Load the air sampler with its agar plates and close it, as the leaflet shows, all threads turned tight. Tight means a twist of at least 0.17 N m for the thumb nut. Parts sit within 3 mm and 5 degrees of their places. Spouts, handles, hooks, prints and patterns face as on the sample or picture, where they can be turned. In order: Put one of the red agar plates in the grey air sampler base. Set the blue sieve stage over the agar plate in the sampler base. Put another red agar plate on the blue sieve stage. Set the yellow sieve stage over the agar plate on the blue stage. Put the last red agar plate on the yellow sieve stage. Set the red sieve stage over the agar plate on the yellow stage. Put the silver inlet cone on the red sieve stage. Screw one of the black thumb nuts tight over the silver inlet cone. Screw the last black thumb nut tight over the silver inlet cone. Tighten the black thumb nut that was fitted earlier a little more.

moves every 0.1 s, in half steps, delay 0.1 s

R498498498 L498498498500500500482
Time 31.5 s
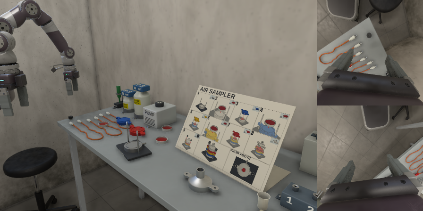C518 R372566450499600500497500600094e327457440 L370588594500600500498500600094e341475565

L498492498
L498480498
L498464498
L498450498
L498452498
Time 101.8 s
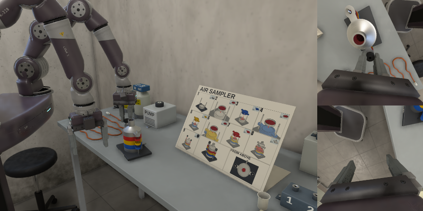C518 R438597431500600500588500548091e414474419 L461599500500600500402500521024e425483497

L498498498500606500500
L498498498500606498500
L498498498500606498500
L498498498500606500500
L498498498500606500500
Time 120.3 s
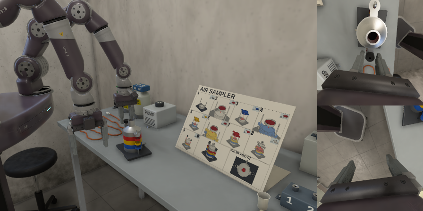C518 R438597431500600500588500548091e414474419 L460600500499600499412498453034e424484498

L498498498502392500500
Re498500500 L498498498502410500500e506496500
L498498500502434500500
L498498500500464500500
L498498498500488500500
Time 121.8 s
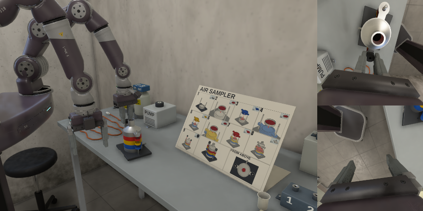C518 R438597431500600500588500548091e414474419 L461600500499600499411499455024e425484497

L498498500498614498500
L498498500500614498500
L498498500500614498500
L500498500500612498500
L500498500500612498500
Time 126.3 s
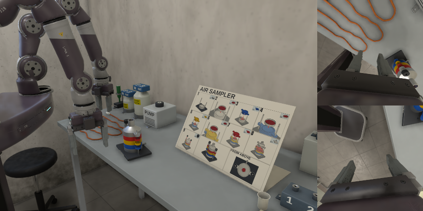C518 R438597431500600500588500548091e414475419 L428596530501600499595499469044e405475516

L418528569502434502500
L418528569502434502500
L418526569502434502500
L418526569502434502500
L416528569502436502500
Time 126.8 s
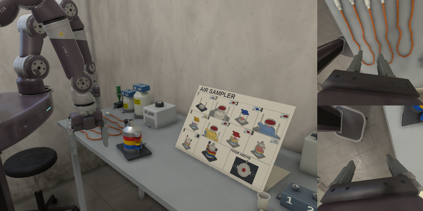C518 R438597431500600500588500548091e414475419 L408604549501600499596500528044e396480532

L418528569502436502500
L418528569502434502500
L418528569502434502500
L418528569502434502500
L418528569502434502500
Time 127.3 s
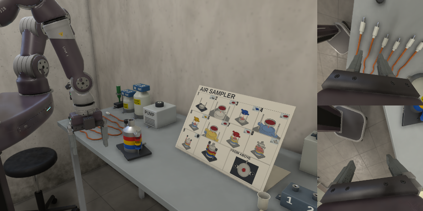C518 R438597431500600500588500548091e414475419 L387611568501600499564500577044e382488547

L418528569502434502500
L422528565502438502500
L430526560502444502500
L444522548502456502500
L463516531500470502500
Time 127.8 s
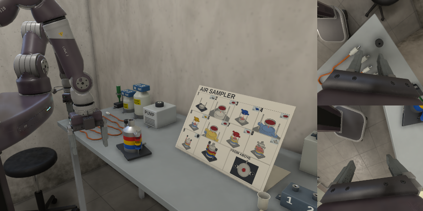C518 R437597431500600500588500548091e414475419 L368619586501600500512500599044e368498557

L480508515500484502500
L492502504502494502500
hold
hold
hold
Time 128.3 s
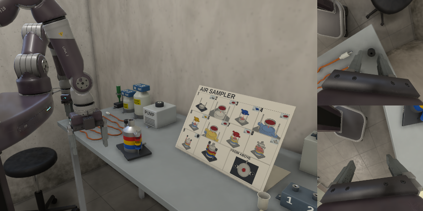C518 R437597431500600500588500548091e414475419 L362621590500600500498500600044e364502559

hold
hold
L502498500
hold
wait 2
L496506500
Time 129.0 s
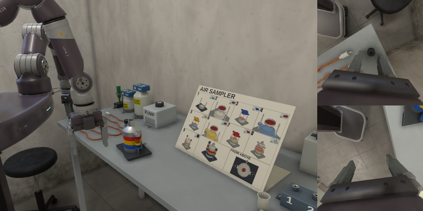C518 R437597431500600500588500548091e414475419 L363621590500600500498500600044e365502559

L492512502
L492516502
L496516500
L498516498500500498500
L500514498
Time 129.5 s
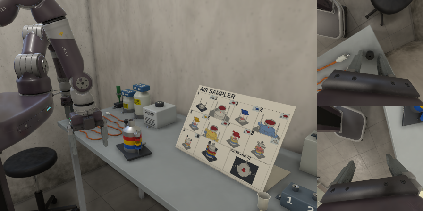C518 R437597431500600500588500548091e414475419 L362625591500600500498500600044e364505560

hold
hold
hold
hold
L500500498500500500476
hold
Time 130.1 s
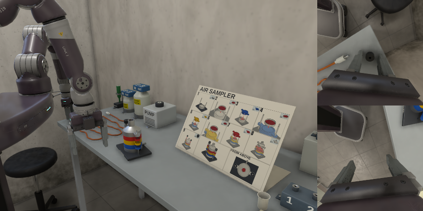C518 R437597431500600500588500548091e414475419 L362627591501600500498500600043e363506561

hold
L498498498
L498496498
L500486498500500500495
L502474496500498502500
L508454490500494502500
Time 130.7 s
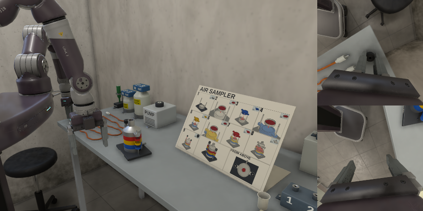C518 R437597431500600500588500548091e414475419 L362625591500600500498500600024e363506561

L519440479500488500500
L537440461500478500500
L554450442498468500500
L568464430498460500500
L574472425498456500500
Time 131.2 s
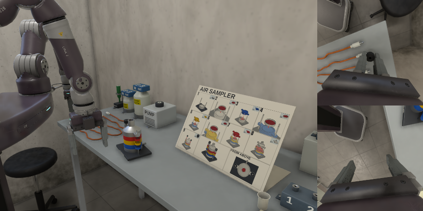C518 R437597431500600500588500548091e414475419 L370612582499600501478499598024e369493553

L575476421498454498500
L575476421498454498500
L575476421500454498500
L575476419498454500500
L575476421498454498500
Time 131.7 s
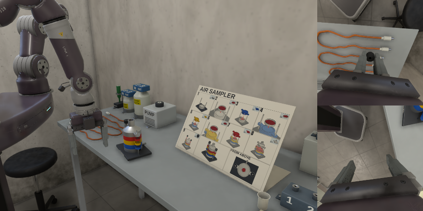C518 R438597431500600500588500548091e414475419 L390606561499600501441499580024e383483542

L575476421498454498500
L575478421500452498500
L575476423500454498500
L575476421498454498500
L575476421498454498500
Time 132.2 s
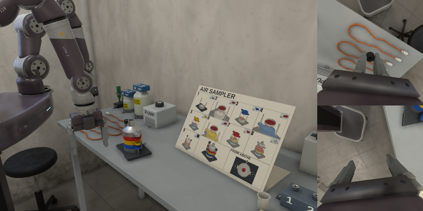C518 R438597431500600500588500548091e414475419 L408601543499600501415499553024e396477527

L575476421498454498500
L575476421498454498500
L575476421498454498500
L575476421498454498500
L575476421498452500500
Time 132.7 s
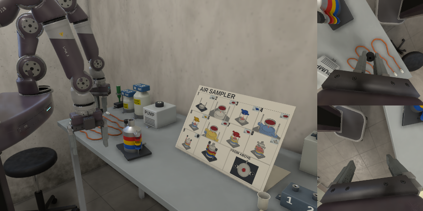C518 R438597431500600500588500548091e414475419 L430594521500600501400500509024e404473511

L577476421498452500500
L577476421498454498500
L575478421498454498500
L575476421498454498500
L575476421498454498500
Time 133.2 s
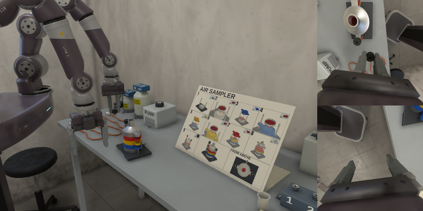C518 R438597431500600500588500548091e414475419 L449588500499600500406499467024e411473498

L577480421500454498500
L575486423500454498500
L568504432498460498500
L554524442498466498500
L537536461500478500500
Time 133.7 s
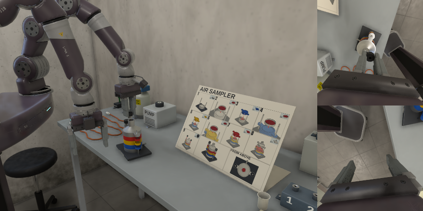C518 R438597431500600500588500548091e414474419 L468586481500600500425500434024e419477487

L519536477500488498500
L508524492
L502510498
L498502500
hold
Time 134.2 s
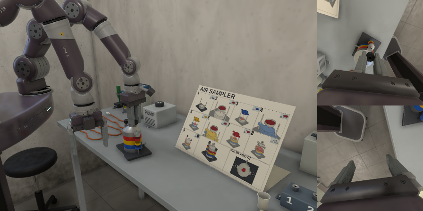C518 R438597431500600500588500548091e414474419 L472593477501600500431500428024e425484484

hold
L500500498
L502504494
L502506492
L504506492
L504504494
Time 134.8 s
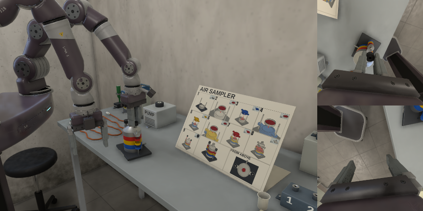C518 R438597431500600500588500548091e414474419 L473594476500600500431500428024e426485483

L504504494
L504506494
L502508496
L500508498
L498508498
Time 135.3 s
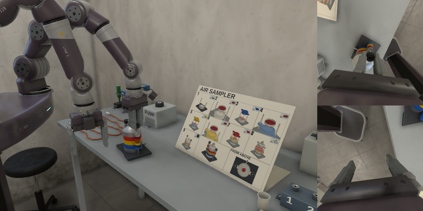C518 R438597431500600500588500548091e414474419 L474596474500600500431500428024e428487482

L498508500
L498508500
L498510500
L498508500
L498506500
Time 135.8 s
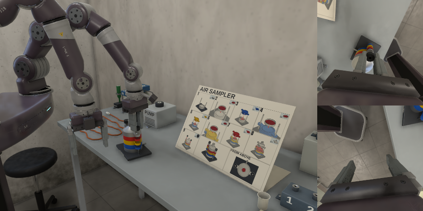C518 R438597431500600500588500548091e414474419 L474598474500600500431500428024e429488482

hold
hold
L498500500500520500500
L498500500500546500500
L498500500500574500500
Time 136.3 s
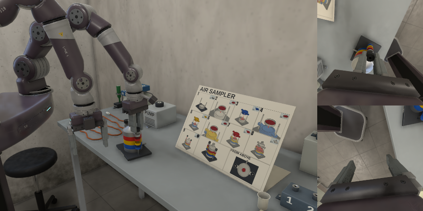C518 R438597431500600500588500548091e414474419 L474599474500600500427500431024e429489482

L498500500500594500500
L498500500500604500500
L498500500500606502500
L498500500500606502500
L496500500500606500500
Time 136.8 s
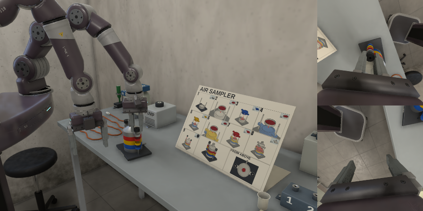C518 R438597431500600500588500548091e414474419 L474599474500600500400500507024e429489482

L498500500500606502500
L498500500500608502500
L498500500500608500500
L498500500500606500500
L498500500500606502500
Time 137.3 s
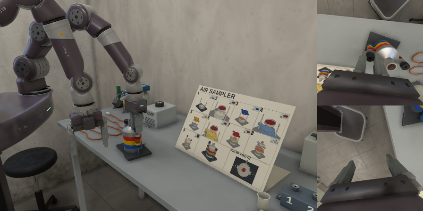C518 R438597431500600500588500548091e414474419 L474600474501600500442500582024e429489482

L498500500500606502500
L498500500500606500500
L498500500500606500500
L498500500500606500500
L498500500500606500500
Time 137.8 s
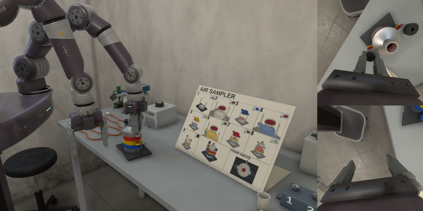C518 R438597431500600500588500548091e414474419 L474600474500600500544500590024e429489482

L498500500500606500500
L498502500500606500500
L498502500500606500500
L498502500500606500500
L498502500500606500500
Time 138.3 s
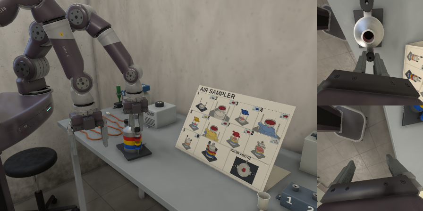C518 R438597431500600500588500548091e414474419 L474600474501600500599499515024e429489482

L498502500500606500500
L498502500500606500500
L498502500500606500500
L498502500500606500500
L498502500500604500500
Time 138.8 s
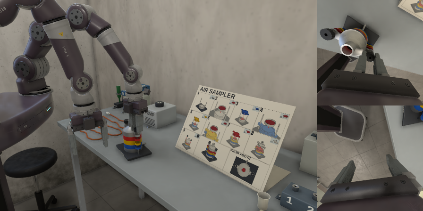C518 R438597431500600500588500548091e414475419 L474600474501600500568499426024e429489482

L498502500500584500500
L498502500500562500500
L498502500500534500500
hold
hold
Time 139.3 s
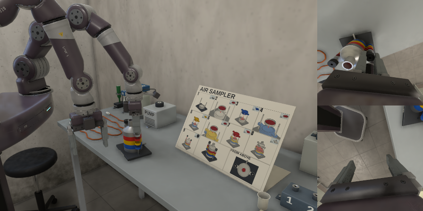C518 R438597431500600500588500548091e414475419 L474600474501600500507500400024e429489482

L498498500500500500500
hold
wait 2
L498500500500476500510
L498502500500448500500
L498502500500420500500
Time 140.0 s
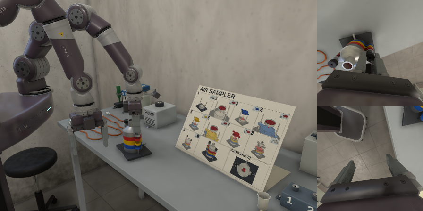C518 R438597431500600500588500548091e414474419 L474600474501600500512500401025e429489482

L498500500500400500500
L498498498500390500500
L498498498500388500500
L498498500500386500500
L498498500500386500500
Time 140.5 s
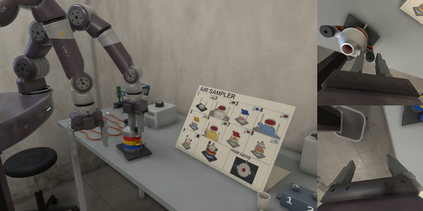C518 R438597431500600500588500548091e414474419 L474600474501600500585499447034e429490482

L498498500498386500500
L498498500498388500500
L498498500500388500500
L498498500500386500500
L498498498500386500500
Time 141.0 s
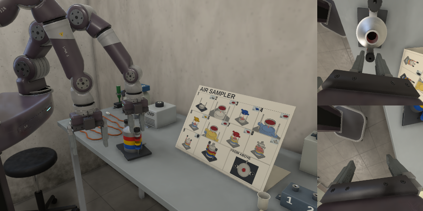C518 R438597431500600500588500548091e414474419 L474600474501600500589499546034e429490482

L498498500500388500500
L498498500500388500500
L498498500498386500500
L498498500498386500500
L498498500500388500500
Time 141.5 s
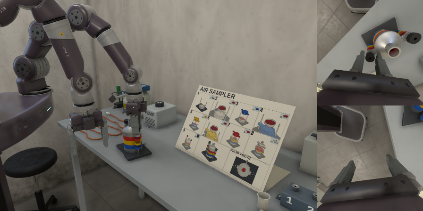C518 R438597431500600500588500548091e414474419 L474600474501600500506500600034e429490482

L498498500500388500500
L498498498500386500500
L498498500500386500500
L498498500500388500500
L500498500500388498500
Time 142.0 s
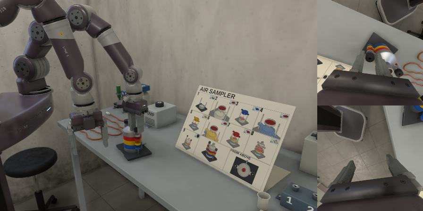C518 R438597431500600500588500548091e414474419 L474600474501600500417500556034e429490482

L498498500500388498500
L498498498498388500500
L498498498498386500500
L498500500500386500500
L498500500500390500500
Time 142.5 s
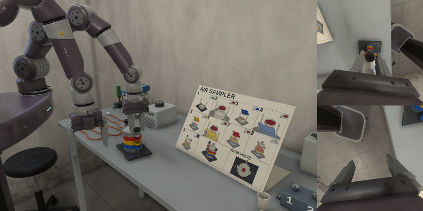C518 R438597431500600500588500548091e414474419 L474600474500600500410500457034e429490482

L498498500500410500500
L498498500500436500500
L498498500500466500500
L498498500500488500500
hold
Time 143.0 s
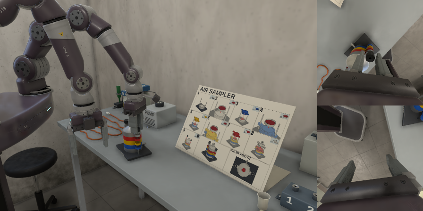C518 R438597431500600500588500548091e414474419 L474600474500600500459500409034e429490482

hold
hold
hold
L496498500
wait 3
L498498498500522500486
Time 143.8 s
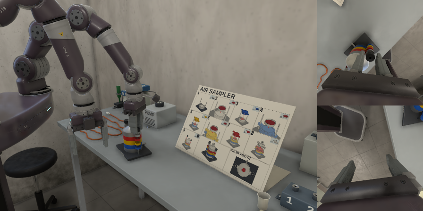C518 R438597431500600500588500548091e414474419 L474600474500600500459500409034e429490482

L498498498500550498500
L498498498500578498500
L498498498500600500500
L498498498500610500495
L498498498500614500500
